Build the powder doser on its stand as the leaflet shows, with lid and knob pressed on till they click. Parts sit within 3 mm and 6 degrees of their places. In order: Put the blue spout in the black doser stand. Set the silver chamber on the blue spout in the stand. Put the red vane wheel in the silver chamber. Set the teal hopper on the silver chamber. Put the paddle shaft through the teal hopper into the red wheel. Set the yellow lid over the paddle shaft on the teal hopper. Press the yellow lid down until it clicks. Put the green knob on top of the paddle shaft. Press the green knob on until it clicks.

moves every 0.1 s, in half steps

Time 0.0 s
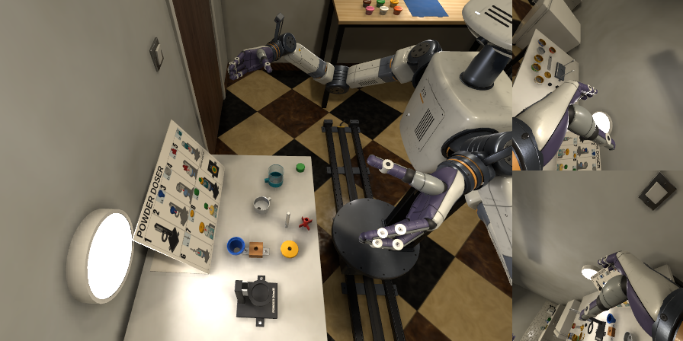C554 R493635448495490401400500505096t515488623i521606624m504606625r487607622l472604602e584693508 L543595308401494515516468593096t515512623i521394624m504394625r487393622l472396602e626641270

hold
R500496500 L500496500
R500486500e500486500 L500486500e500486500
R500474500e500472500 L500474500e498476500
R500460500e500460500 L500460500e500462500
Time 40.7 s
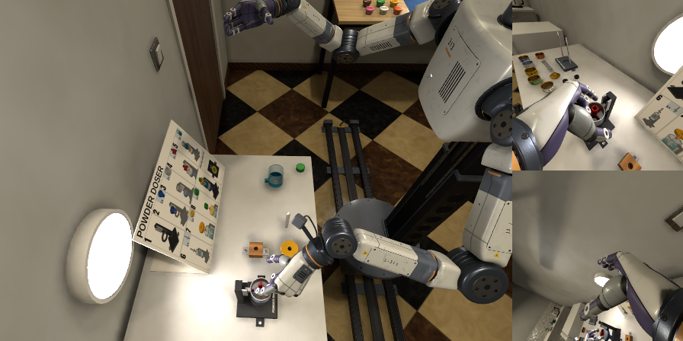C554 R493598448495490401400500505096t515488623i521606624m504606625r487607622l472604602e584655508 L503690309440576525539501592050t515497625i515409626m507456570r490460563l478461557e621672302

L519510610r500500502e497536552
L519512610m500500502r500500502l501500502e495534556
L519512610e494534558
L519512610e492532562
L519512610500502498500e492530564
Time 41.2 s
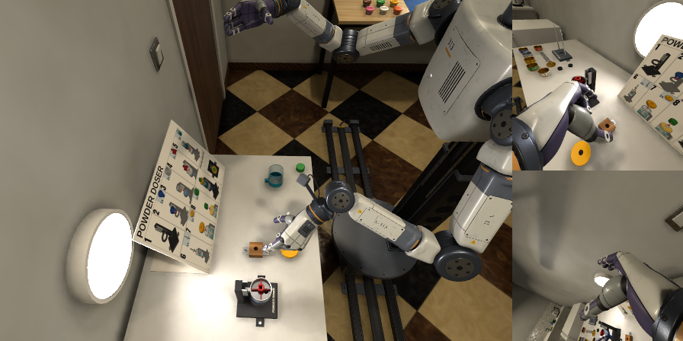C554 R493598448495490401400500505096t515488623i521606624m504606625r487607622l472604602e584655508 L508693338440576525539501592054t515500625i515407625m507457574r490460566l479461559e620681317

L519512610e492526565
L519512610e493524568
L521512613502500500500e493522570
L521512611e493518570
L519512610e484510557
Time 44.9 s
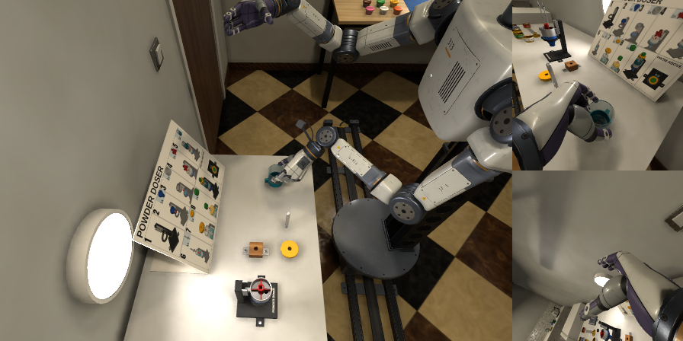C554 R493598448495490401400500505096t515488623i521606624m504606625r487607622l472604602e584655508 L515716406441576526540500592042t515494625i515418625m507456574r490460566l479461559e610687357

Lt500497500i500505500
Lt500497500i500505500
Lt500497500i500505500
Lt500499500i500503500
Lt500494499i501506499m500500498r500500498l500500499
Lt500490500i501509499m500500497r500500497l500500497
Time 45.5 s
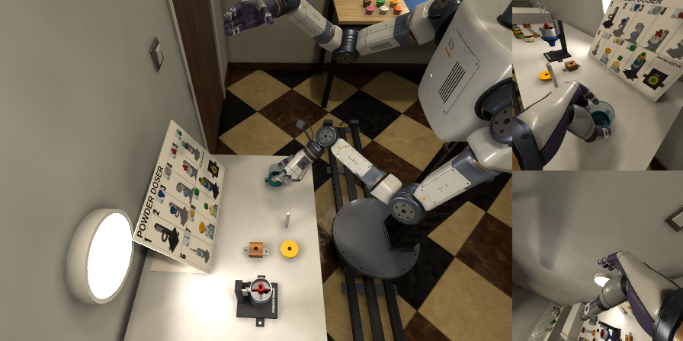C554 R493598448495490401400500505096t515488623i521606624m504606625r487607622l472604602e584655508 L515716406441577526540500592037t515491624i515423625m507456573r490460565l479461559e610687357

L500488500m500500497r500500497e494498495
L500466498t501488500i501511499m500500497r500500497l501499497e492496495
L498450480t501489499m500500497r500500497e494498483
L493446451500502500500m500500497r500500497l501499498e496498459
L490450421500504500500m500500497r500500497l500500498e491494429
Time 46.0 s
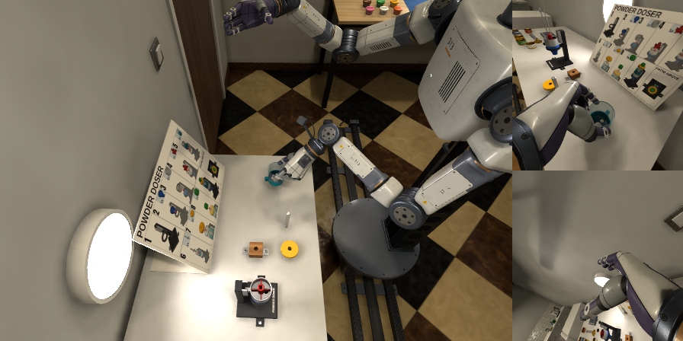C554 R493598448495490401400500505096t515488623i521606624m504606625r487607622l472604602e584655508 L514705399441576526541500591036t515491624i515423626m507456568r490460560l479460554e609687352

L487458404500506500500e494490413
L486464396500506500500m500500497r500499497l500500498e501488410
L486468398500506500500e508484414
L486468396500504500500e510480417
L486468396500504500500m500499498r500499499l500499499e510476419
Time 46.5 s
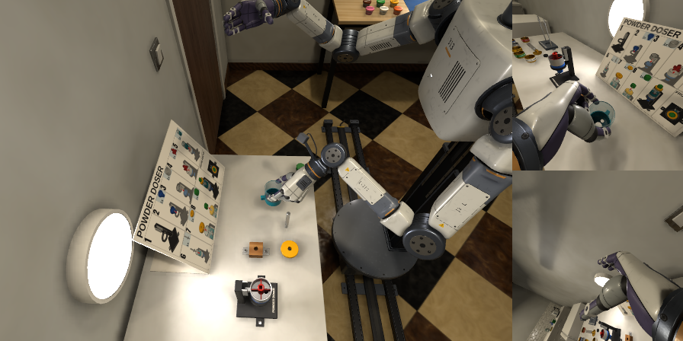C554 R493598448495490401400500505096t515488623i521606624m504606625r487607622l472604602e584655508 L510696372443577529545500589036t515491624i515424626m507456564r490459557l479460552e609683330

L486466398500504500500e512472419
L486466396500506500500e512468421
L486468396500506500500r499499499e514464421
L486468396500504500500e516458423
L486466398500504500500e515454427
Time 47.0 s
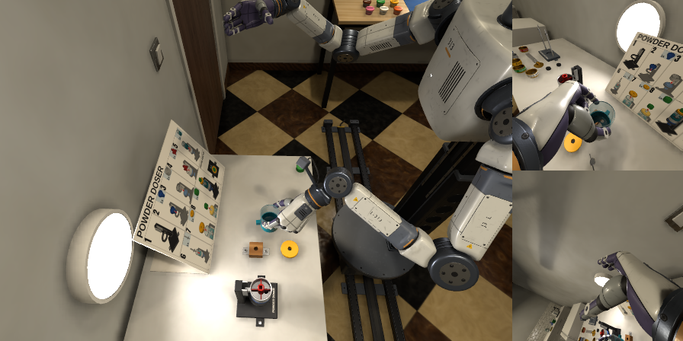C554 R493598448495490401400500505096t515488623i521606624m504606625r487607622l472604602e584655508 L506687345444577532550500587036t515491624i515424626m507455563r490458556l478459551e612674309

L486466398500506500500e517452429
L486466396e519448432
L486466394500504500500
L486466396500506500500
L486468396500506500500
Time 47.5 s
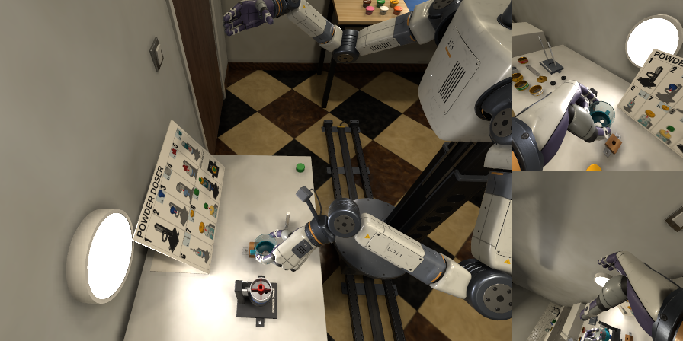C554 R493598448495490401400500505096t515488623i521606624m504606625r487607622l472604602e584655508 L503679318446577535554499584036t515491624i515424626m507455563r490458556l478459551e617660291

L486468400498504500500e517440449
L487470406498504502500
L491484425
L494510455500502500500
L498520480
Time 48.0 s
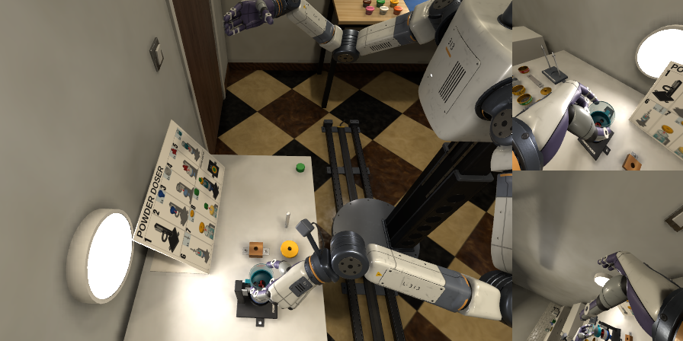C554 R493598448495490401400500505096t515488623i521606624m504606625r487607622l472604602e584655508 L500676300447577536557500582036t515491624i515424626m507455563r490458556l478459551e620649282

L499512494
hold
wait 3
L500500500
hold
hold
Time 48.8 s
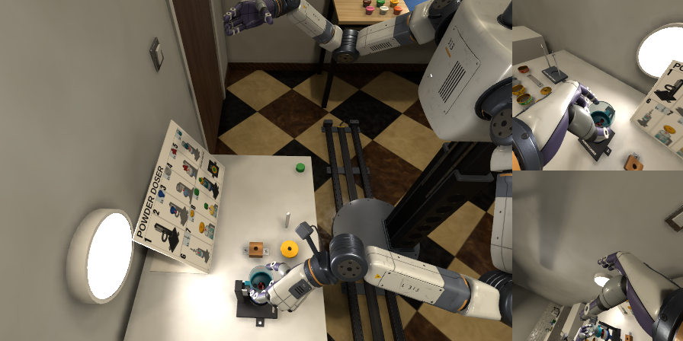C554 R493598448495490401400500505096t515488623i521606624m504606625r487607622l472604602e584655508 L500676299447577536557500582036t515491624i515424626m507455563r490458556l478459551e621650283

L500504500
L498508498500498502500
L498512498
L500514500
L500518500
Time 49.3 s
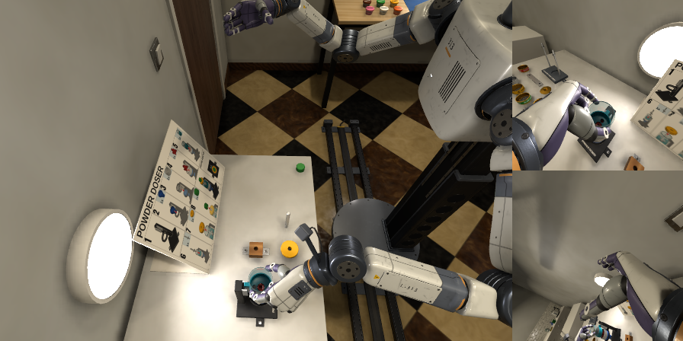C554 R493598448495490401400500505096t515488623i521606624m504606625r487607622l472604602e584655508 L500679299446576536556501583036t515491624i515424626m507455563r490458556l478459551e621651284

L500518500
L500516500
L500514500
L500512500
hold
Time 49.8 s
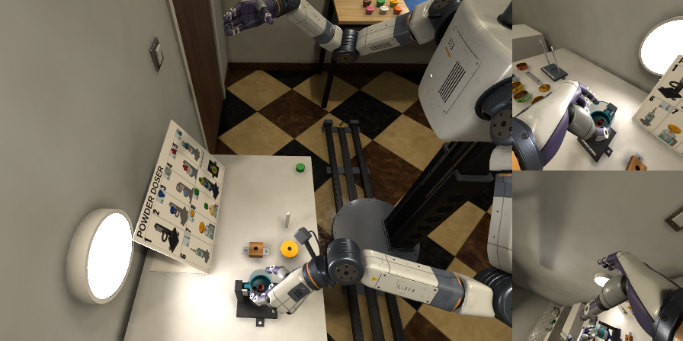C554 R493598448495490401400500505096t515488623i521606624m504606625r487607622l472604602e584655508 L500683299446576536556501583036t515491624i515424626m507455563r490458556l478459551e621653285

L500504500
hold
L500502500
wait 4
Lt500495500i500506499
L500500500t499500500i500501500
Lt500502500i500498500
L500496500t500504500i500496500
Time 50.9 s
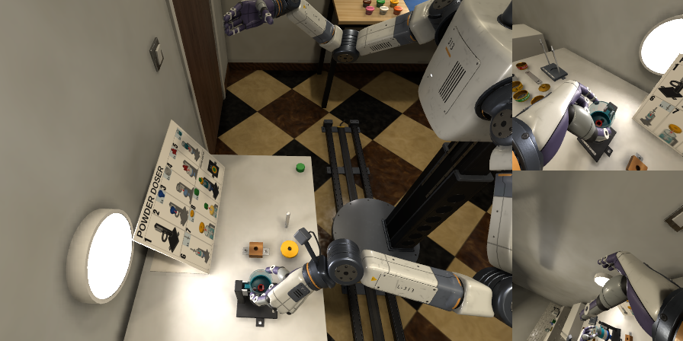C554 R493598448495490401400500505096t515488623i521606624m504606625r487607622l472604602e584655508 L500683299446576536556501583039t515492624i515422626m507455563r490458556l478459551e621653285

L500476500t500509500i500487500m500501503r500501502l500501502
L502452504t500507500m500500506r501503503l500501504
L512442525t500501500i500493500m500500506r500501506l500501503e497478486
L525446553t500497500m500500506r500500504l501502503e501486490
L537468578m500501505r500500503l501502503e504506502
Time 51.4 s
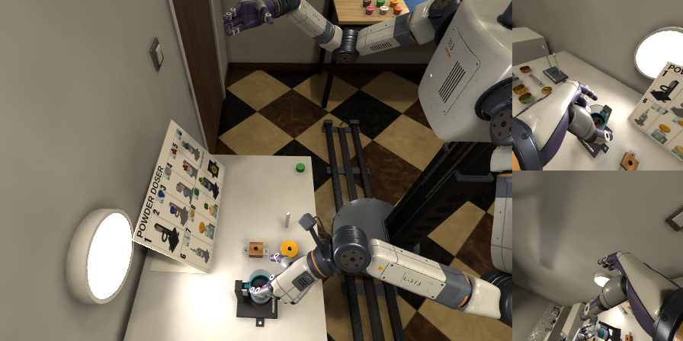C554 R493598448495490401400500505096t515488623i521606624m504606625r487607622l472604602e584655508 L502673304446576536556501583050t515498625i515410626m507456570r490460561l478460555e621650283

L545488593t500498500m500501504r500500502l501501503e504524517
L548500601500498498500r500500502e502534522
L548500601r500500502l500500502
L548500601r500500502
L548502603r500500502
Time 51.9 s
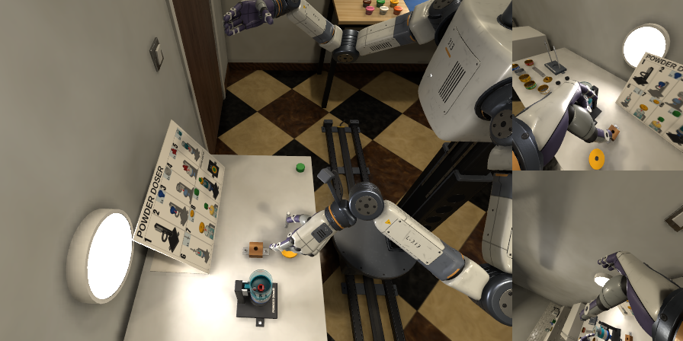C554 R493598448495490401400500505096t515488623i521606624m504606625r487607622l472604602e584655508 L515671330446577535555501584048t515496624i515410626m507457574r490460565l478462559e621659289

L546512601500500498500e484544543
L545528595
L537556578500500498500
L526580559500500498500
L520592540e531530531
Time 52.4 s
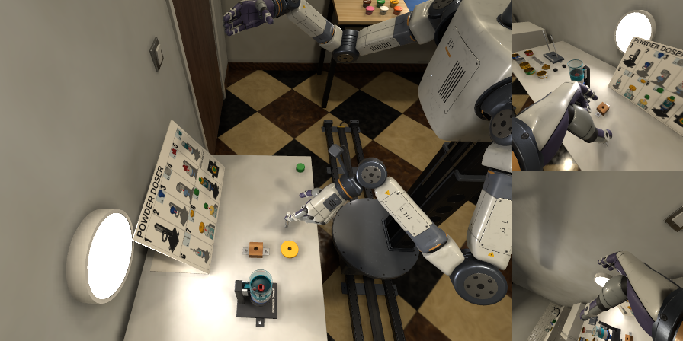C554 R493598448495490401400500505096t515488623i521606624m504606625r487607622l472604602e584655508 L525682352447577534554500584048t515496624i515410626m507457574r490460566l478462559e622671301

L515592528e530520521
L507574515e523514514
L504552504e515508510
L500526500e508502505
L500510500e502500502
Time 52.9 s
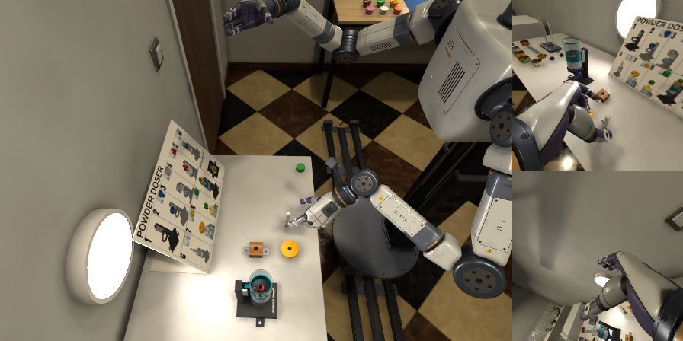C554 R493598448495490401400500505096t515488623i521606624m504606625r487607622l472604602e584655508 L527699356447577534554500584048t515496624i515410626m507457574r490460566l478462559e627674304

hold
hold
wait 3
L494512503t500489500i501510500
L487526507
L485534511t500490500i500510500
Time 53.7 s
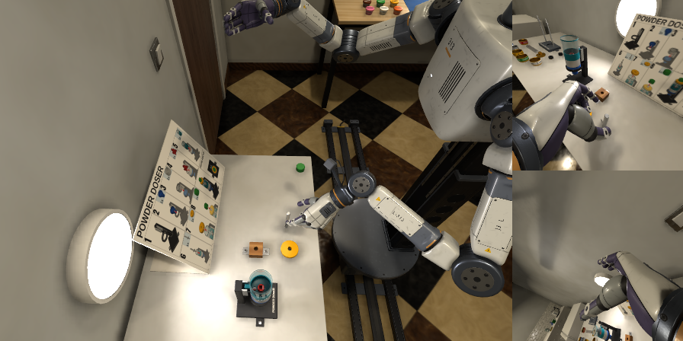C554 R493598448495490401400500505096t515488623i521606624m504606625r487607622l472604602e584655508 L526701356447577534554500584036t515488625i515418626m507457574r490460566l478462559e627675306

L485534511t500491500i500511500
L485530511t500491500i500505500
L487526507t500497500i500506500
L493516505t500497500
Lt500498499i500506499l501499500
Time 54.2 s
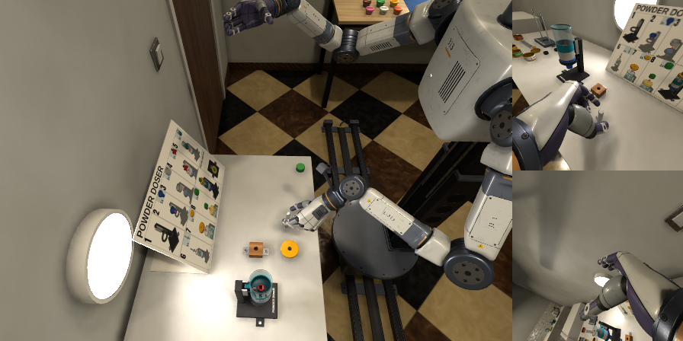C554 R493598448495490401400500505096t515488623i521606624m504606625r487607622l472604602e584655508 L523708359447577534554500584022t515479625i515428626m507457574r490460566l478462559e626678310

Lt501492498i501509498m500500498r500500498l501499498
Lt500499500i499500500m500500501r500500501l501500500
Lt499498501i499503501r500500501l500500501
Lt499499501r500500501
Lt500496500i501506500
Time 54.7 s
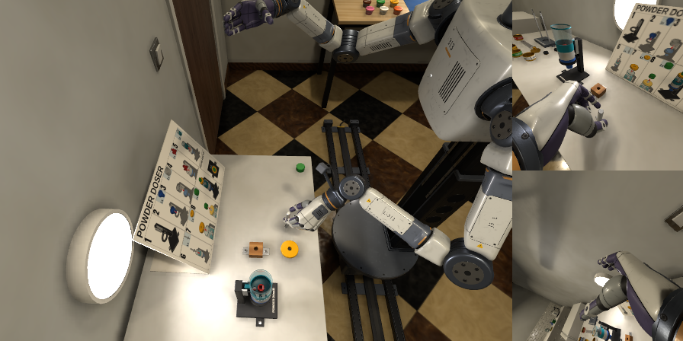C554 R493598448495490401400500505096t515488623i521606624m504606625r487607622l472604602e584655508 L523708359447577534554500584014t515474625i515434626m507457574r490460566l479461560e626678310

Lt500494500i501507500
Li501507500
Lt500496500i501507500
Lt500495500i501507500
Lt500495500i501507500
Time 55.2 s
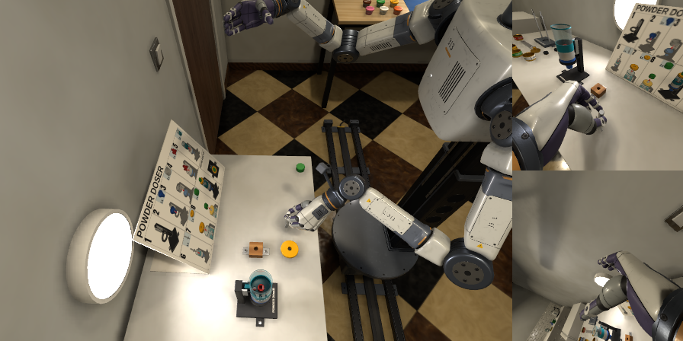C554 R493598448495490401400500505096t515488623i521606624m504606625r487607622l472604602e584655508 L523708359447577534554500584003t515468625i516443627m507457575r490460566l479461560e626678310

Lt500497499i500505498m499500499
Lt501494498i501507497m500500497r500500497l500500498
L500498500
L500478500t500492498i501508498m500500497r500500497l501500497e491494493
L498450498500498500500m500500497r500500497e483492490
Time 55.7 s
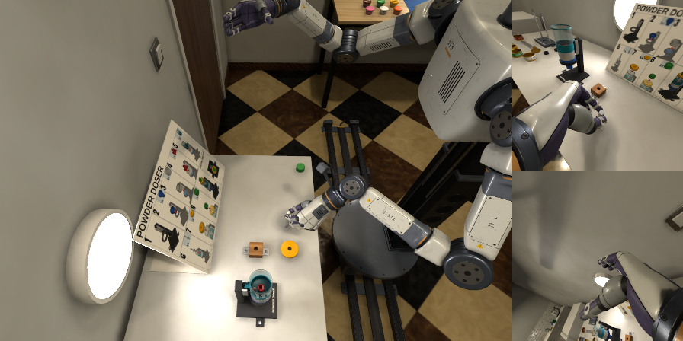C554 R493598448495490401400500505096t515488623i521606624m504606625r487607622l472604602e584655508 L523707359447577534554500584002t515468625i516445626m507457571r490460563l479461557e625677309

L495424489500494500500m500500497r500500497l501499498e477490492
L492410481500490500500e471490493
L485406464500486500500t501493498m500500497r500499498l500499498e465488491
L481412448500484498500e463484486
L475424431500484500500e470480481
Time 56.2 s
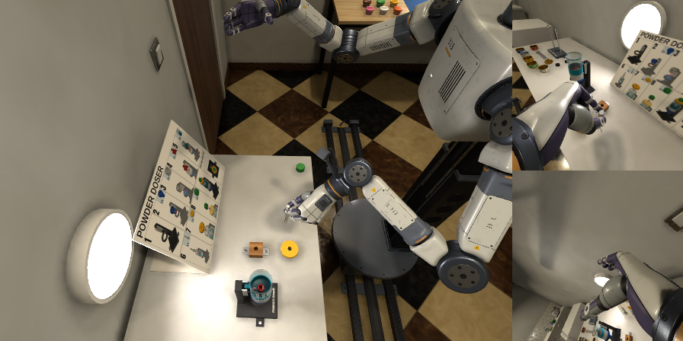C554 R493598448495490401400500505096t515488623i521606624m504606625r487607622l472604602e584655508 L520685351444578529546500589002t514468624i516445626m506457567r490459560l479460554e617674307

L470438419500484500500e474476475
L468444413500484500500e477472472
L467444410500484500500e476470474
L466444412500482500500e476470476
L466444412500482500500
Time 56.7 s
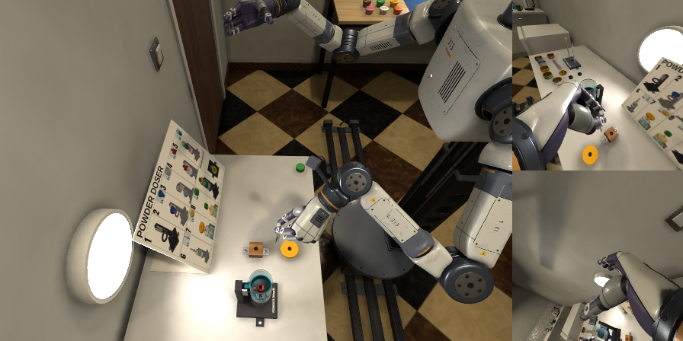C554 R493598448495490401400500505096t515488623i521606624m504606625r487607622l472604602e584655508 L511669328440577521532499595002t514468624i516445626m506457567r490459560l479459554e611667300

L468446413498482500500
L468446413498484500500
L468444413500484502500e472468479
L470450419500484502500e474468481
L478472438500488500500t502492498m500499500r499499499l500500499
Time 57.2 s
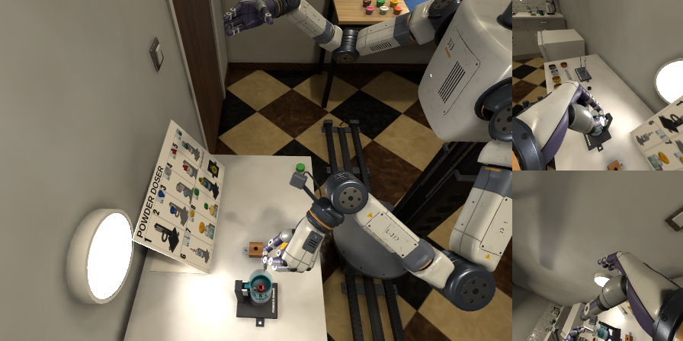C554 R493598448495490401400500505096t515488623i521606624m504606625r487607622l472604602e584655508 L503655305438577511518500598002t514468624i516445626m506457567r490459560l479459554e604659295

L484496458500492500500
L492522479
L499536494
L502542500
L500536500
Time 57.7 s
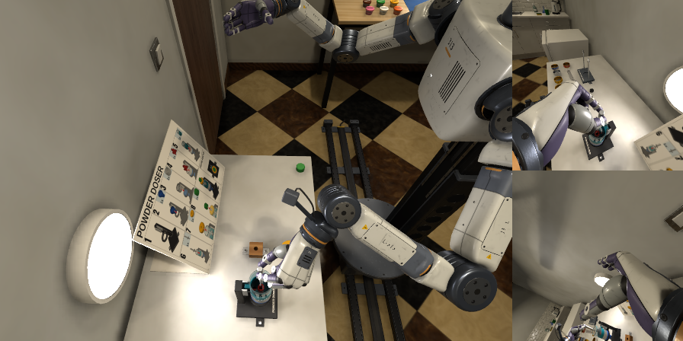C554 R493598448495490401400500505096t515488623i521606624m504606625r487607622l472604602e584655508 L501660300437577509514500599002t515468624i516445626m506456566r490458559l478459553e605660295

L500522502
hold
hold
L500500500
hold
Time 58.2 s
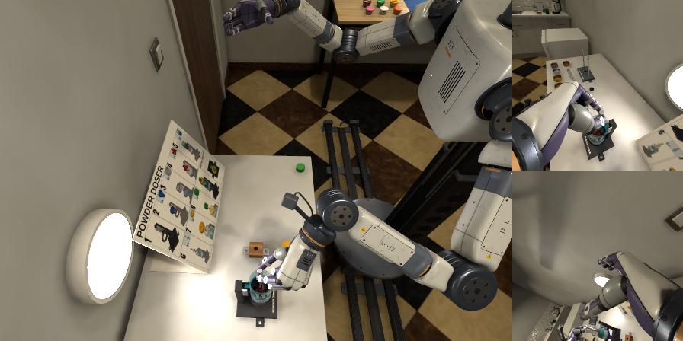C554 R493598448495490401400500505096t515488623i521606624m504606625r487607622l472604602e584655508 L500663300437577509514500599002t515468624i516445626m506456566r490458559l478459553e606661296

hold
hold
hold
hold
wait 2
L502510500500494500500
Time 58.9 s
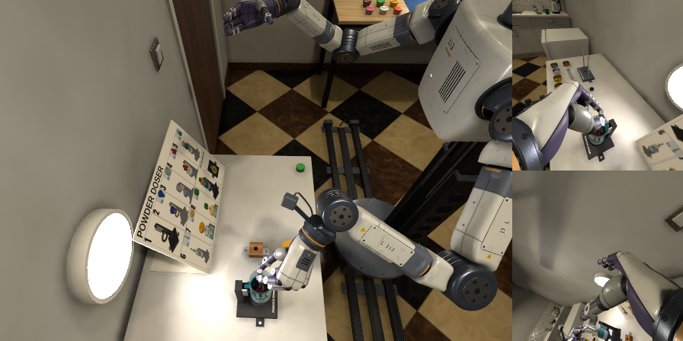C554 R493598448495490401400500505096t515488623i521606624m504606625r487607622l472604602e584655508 L500663300437577509514500599002t515468624i516445626m506456566r490458559l478459553e606661296

L502520498500490502500
L502526500500490502500e503510506
L502524498500492502500e504506504
L502520498
L500516500500498500500
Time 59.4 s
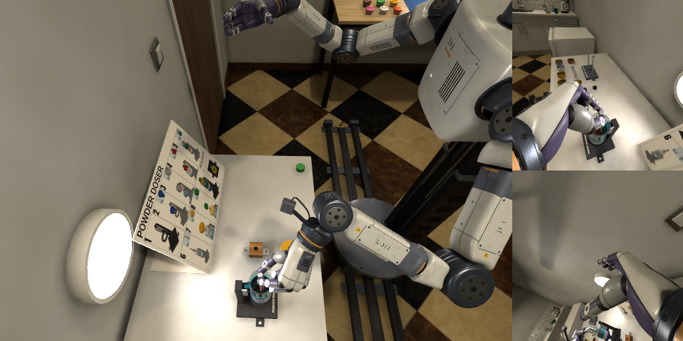C554 R493598448495490401400500505096t515488623i521606624m504606625r487607622l472604602e584655508 L501669299436576505507500600002t515468624i516445626m506456566r490458559l478459553e607663298

L500514500
L500514500
L500514500
L500516500500502500500
L502518500
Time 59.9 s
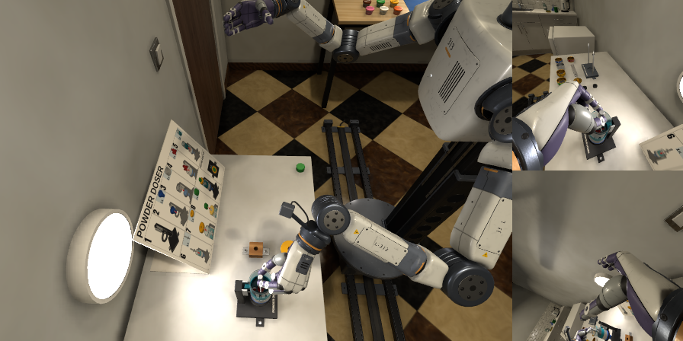C554 R493598448495490401400500505096t515488623i521606624m504606625r487607622l472604602e584655508 L501673299436577505507500600002t515468624i516445626m506456566r490458559l478459553e608665298

L502518500500504500500
L500516500500504500500
L500514500500504500500
L500508500
hold
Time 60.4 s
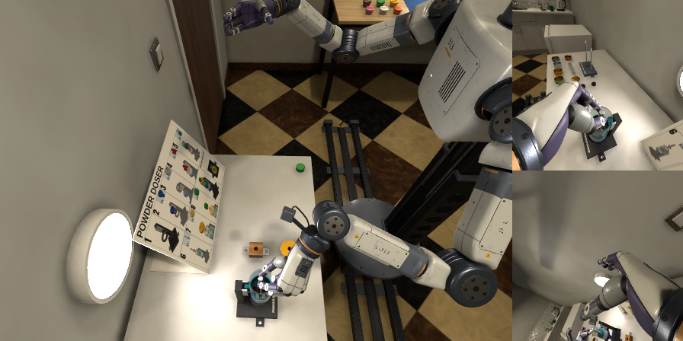C554 R493598448495490401400500505096t515488623i521606624m504606625r487607622l472604602e584655508 L501677299436576507510500599002t515468625i516445626m506456566r490458559l478459553e610665298

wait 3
Lt501496499i501504499
L500498500t499500500i500501500
Lt500502500i500498500
Lt500504500i499496500
Lt501510500i499486499m500500502r500500502l500500501
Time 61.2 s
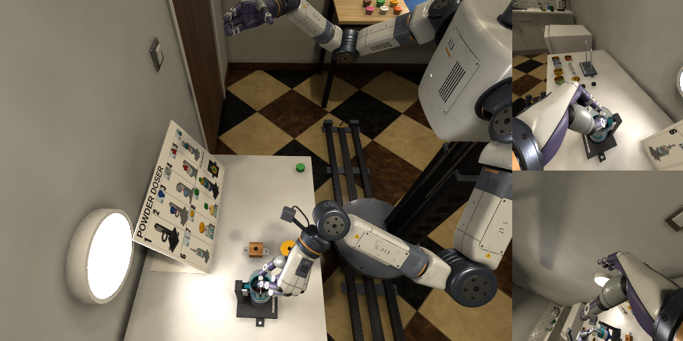C554 R493598448495490401400500505096t515488623i521606624m504606625r487607622l472604602e584655508 L501676299436577507510500599006t515471625i516444627m506456567r490458559l478459553e610665298

L500496500t501523499i499470496m500501505
L502478504t500530499i499466497m500500502l500500502
L509464511t500522500i500474499m500500502r500500502e493490491
L529480537500502498500t499509500i500488501m500500504l500500502e508500497
L550510565500504498500r500500502e525514507
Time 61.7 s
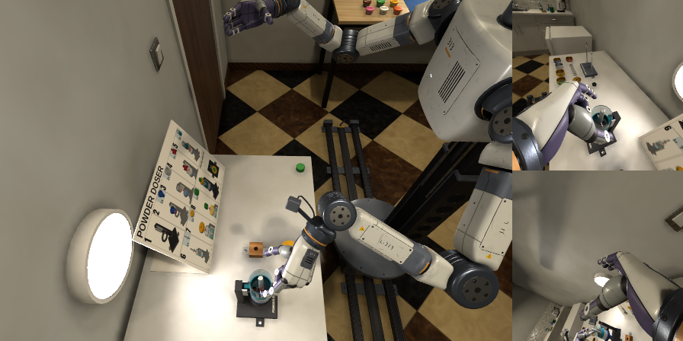C554 R493598448495490401400500505096t515488623i521606624m504606625r487607622l472604602e584655508 L505672304437577507511500599054t515500625i515406625m506457573r490459562l478460556e610665297

L560532582500504498500i500501500r500500502l500500502e535526515
L562538584500506498500i500501500r500500502e536528520
L560546580500506496500r500500502e536528522
L557556576500506496500l501500501e538528524
L550572567498504496500r500501501e540528524
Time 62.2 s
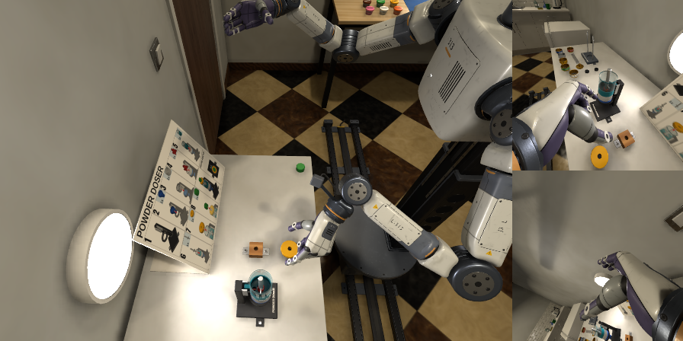C554 R493598448495490401400500505096t515488623i521606624m504606625r487607622l472604602e584655508 L521684326439578510516500599053t515500625i515407625m506457574r490459565l478460558e620672302

L543584556498504498500r500501501e542524524
L534596546500506498500l500501501e542520520
L527600535500506496500e538518520
L520602526500504496500e530516519
L514592519500504498500l501501501e524512518
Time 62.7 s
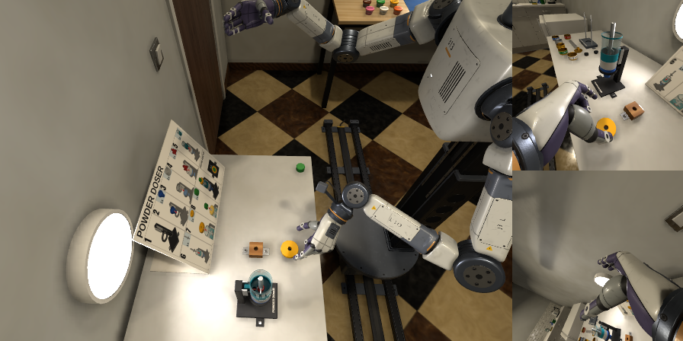C554 R493598448495490401400500505096t515488623i521606624m504606625r487607622l472604602e584655508 L528710336441580512520500598053t515500625i515407625m506457574r490460566l478461559e630677308

L511574513e517510514
L505552507e509506511
L502528500
hold
L500500500
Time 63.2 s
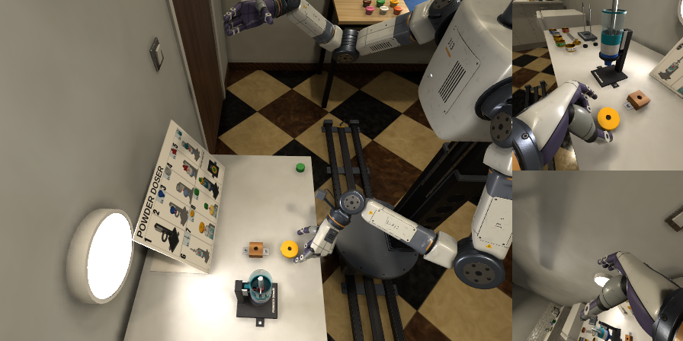C554 R493598448495490401400500505096t515488623i521606624m504606625r487607622l472604602e584655508 L530719337442580512521500598053t515500625i515407625m506457574r490460566l479461560e632679311

hold
hold
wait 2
L492512501
L486526503
L482534504
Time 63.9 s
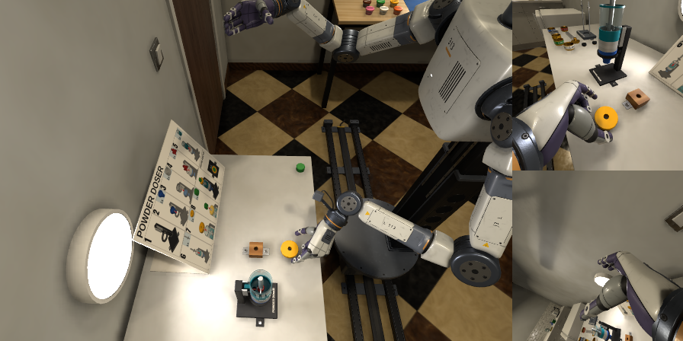C554 R493598448495490401400500505096t515488623i521606624m504606625r487607622l472604602e584655508 L528722337442580512521500598053t515500625i515407625m506457574r490460566l479461560e631679312

L484534502
L484532502
L486526503
L492516503
hold
